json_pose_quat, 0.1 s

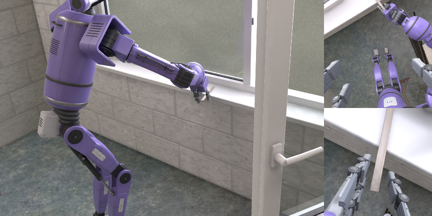R 676 -104 745, 43 25 -87, 50 -86 0, 42. L 488 -5 1370, 0 0 -100, 0 -100 0, 128. Camera -643 -1740 1788, 47 75 -46, 82 -56 -8
{"right": {"position": [0.676, -0.104, 0.745], "rotation": [0.069, -0.932, -0.252, -0.249], "gripper": 0.042}, "left": {"position": [0.488, -0.005, 1.370], "rotation": [0.000, -1.000, 0.000, 0.000], "gripper": 0.128}}

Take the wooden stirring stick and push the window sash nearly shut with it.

{"right": {"position": [0.683, -0.099, 0.733]}, "left": {"position": [0.488, -0.004, 1.370]}}
